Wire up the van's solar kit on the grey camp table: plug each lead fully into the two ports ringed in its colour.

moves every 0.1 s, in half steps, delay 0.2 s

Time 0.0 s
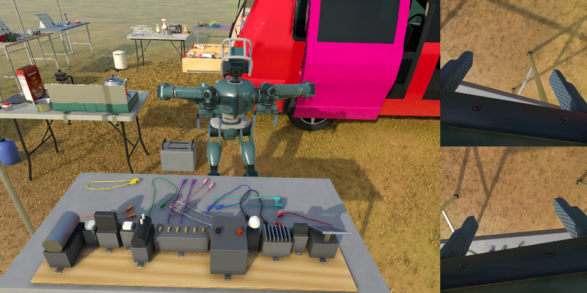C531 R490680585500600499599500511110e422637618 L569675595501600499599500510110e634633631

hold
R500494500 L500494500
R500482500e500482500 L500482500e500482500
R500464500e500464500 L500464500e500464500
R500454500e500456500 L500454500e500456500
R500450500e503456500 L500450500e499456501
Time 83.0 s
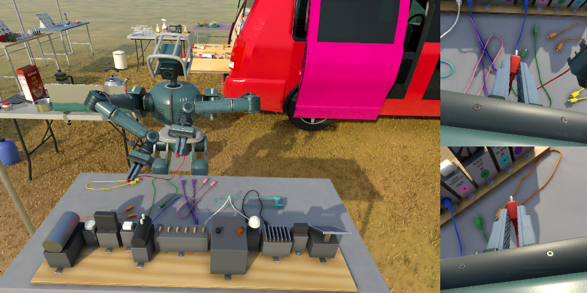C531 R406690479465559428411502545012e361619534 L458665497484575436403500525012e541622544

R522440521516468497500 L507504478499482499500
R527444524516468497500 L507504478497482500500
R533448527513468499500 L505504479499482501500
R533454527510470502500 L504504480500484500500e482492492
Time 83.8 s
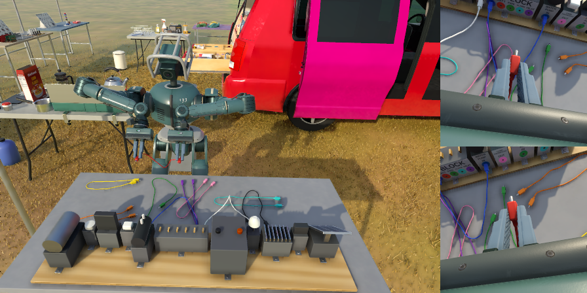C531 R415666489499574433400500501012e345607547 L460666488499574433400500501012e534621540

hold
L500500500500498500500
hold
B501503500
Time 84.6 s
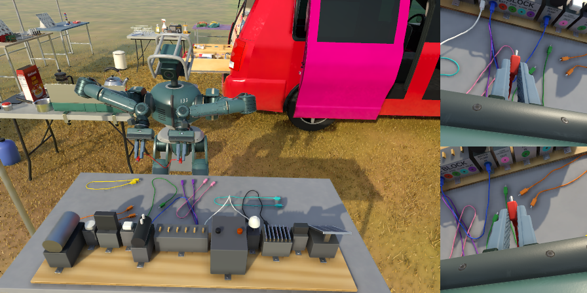C531 R417666488500574433400500501012e347607547 L462666487500574433400500500012e535621540

B509525500
B510528501
B511531501
B512533500
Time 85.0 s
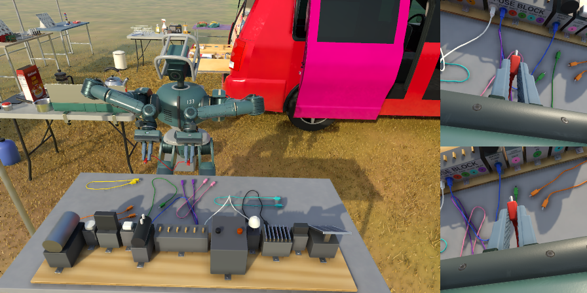C531 R427666484499574433400500501012e356607543 L472666483500574433400500500012e544621536

B513535500
B513536500
B513537500
B513536500
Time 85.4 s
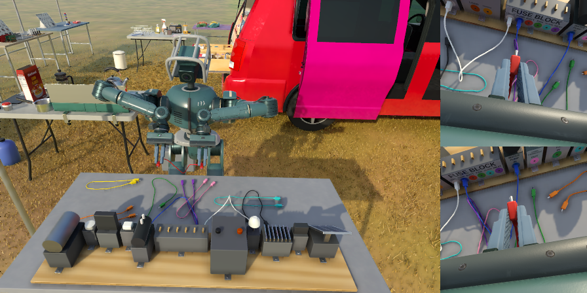C531 R442666478500574433400500501012e370607538 L487666478500574433400500500012e559621531

B513535501
B513534501
B512532500
B511529500
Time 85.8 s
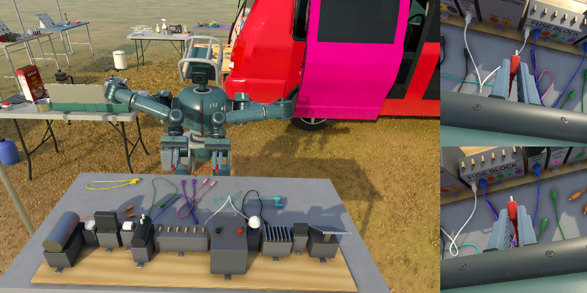C531 R458666472500574433400500501012e386607532 L503666472500574433400500500012e575621525

R499500501 B509525500
B508521500
B506518500
B505513500
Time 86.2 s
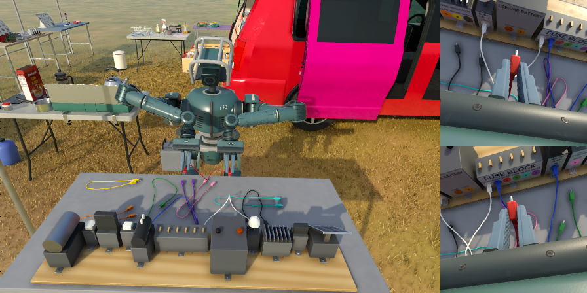C531 R471666468499574433400500501012e399607527 L516666467500574433400500500012e588621520

B503508500
B501504500
hold
hold
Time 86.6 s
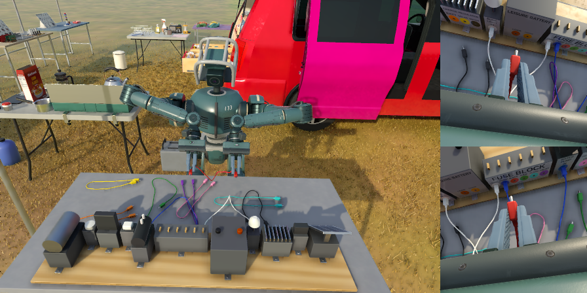C531 R476666466499574433400500501012e405607524 L521666465500574433400500500012e594621518

hold
hold
hold
R498514477 L498514477
R497532455 L497530455
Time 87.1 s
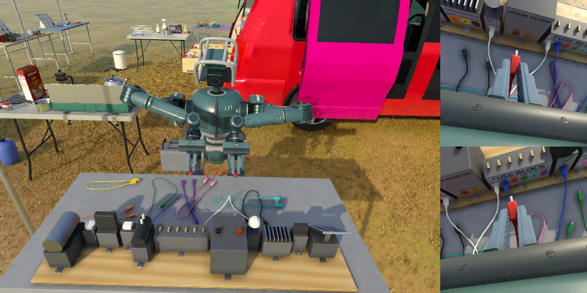C531 R476666466500574433400500501012e406607524 L521666466500574433400500500012e594621518

R496556442 L497554443
R496574445 L497570446
R497584449e517544468 L497582449
R497590452e520546468 L497588452e483542481
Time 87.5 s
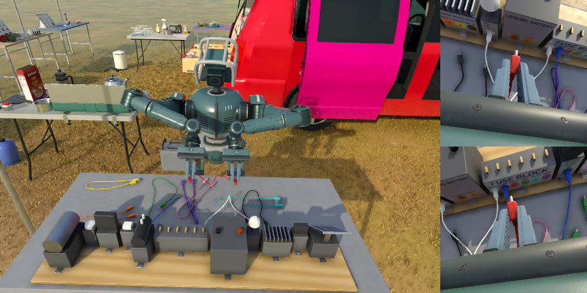C531 R476671460500574433400500501012e407612520 L520671459500574433400500500012e592625515

R495588456e519550470 L499588457e481542482
R498586462e518550473 L499582463e482544484
R497576467 L499574469500502500500e486540488
R498566474 L498564474
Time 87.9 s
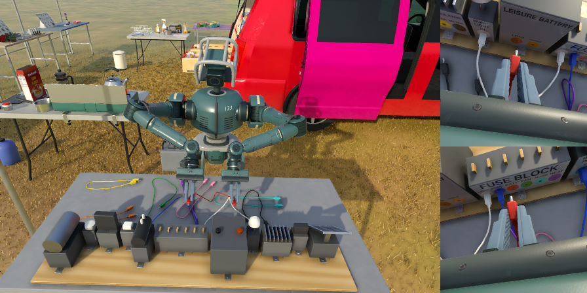C531 R475692447500574433400500501012e411622513 L520691446500574433400500500012e588635511

R498552480 L498552480
R499542484 L499540484
R499524490 L500522492
hold
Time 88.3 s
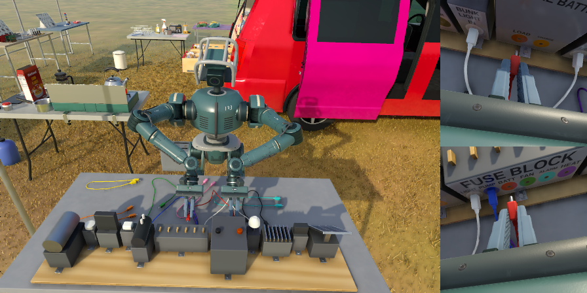C531 R475707441500574433400500501012e415632509 L519706440500574433400500501012e585643508

hold
hold
R500500500 L500502500
R502508496 L496510496
R503516492 L492516488
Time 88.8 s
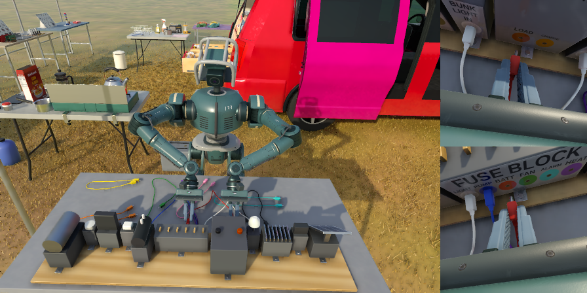C531 R475711440500574433400500500012e415634509 L519709439499574433400500501012e584645508

R504514486500502503500 L494514481
R501508483 L495508480
R501504486500500500500 L499502484
R499500490 L501500489
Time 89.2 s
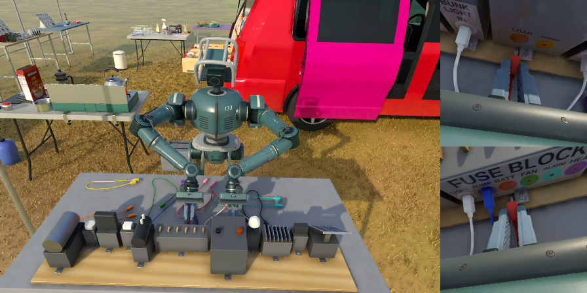C531 R475713438499574433400500501012e417636508 L518711437500574433400500501012e582647507

R501498489 L499500487
R501500486 L499500487
R499500487 L499500487
R499500487 L501500486
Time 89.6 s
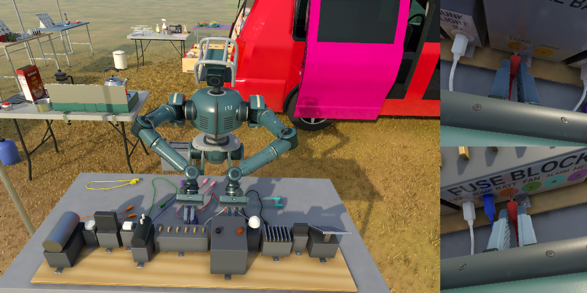C531 R475713435499574433400500501012e418637507 L518712434500574433400500501012e580647506

R501498483 L501498483
R500498479 L501498477
R498498474 L501498475
R496498471 L501498472
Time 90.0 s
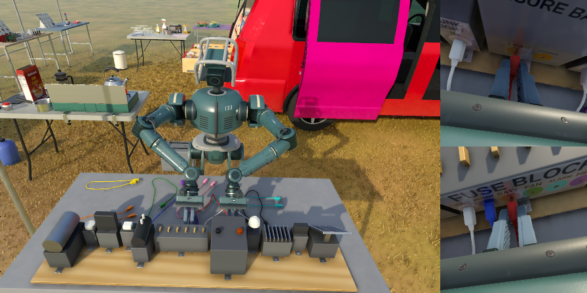C531 R475713434499575434400500501012e419638507 L518712432499575434400500501012e579648506

R497498470 L500496470
R496498469 L502496469
R497498467 L500498467
hold
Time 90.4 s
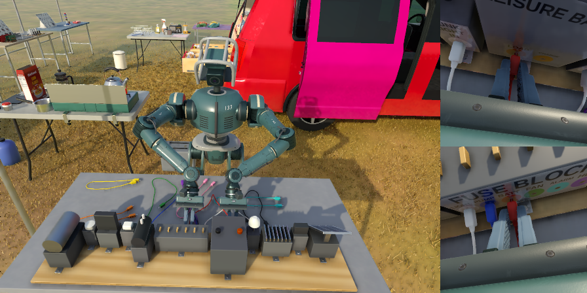C531 R475713433499576435400499501012e420638506 L518712431500576435400500501012e578648506

hold
R496496466496498498500 L502494466496500501500
R496492463503498497500 L502490463501500501500
R496492463503498497500 L501490462500500503500
